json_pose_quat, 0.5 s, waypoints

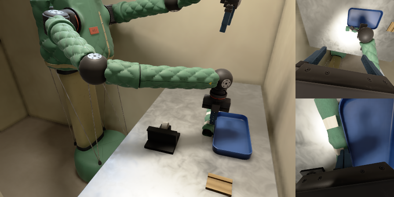R 959 -241 51, -5 -1 -100, 99 10 -5, 1. L 947 -144 453, -18 8 -98, -1 -100 -8, 110. Base. Camera 1059 -1034 579, -42 78 -47, 89 46 -4
{"right": {"position": [0.959, -0.241, 0.051], "rotation": [0.018, -0.669, -0.743, 0.020], "gripper": 0.001}, "left": {"position": [0.947, -0.144, 0.453], "rotation": [0.040, -0.995, 0.000, 0.090], "gripper": 0.110}, "base": [0.000, 0.000, 0.000]}

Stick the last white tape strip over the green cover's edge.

{"right": {"position": [0.968, -0.240, 0.049], "rotation": [0.015, -0.669, -0.743, 0.019], "gripper": 0.024}}
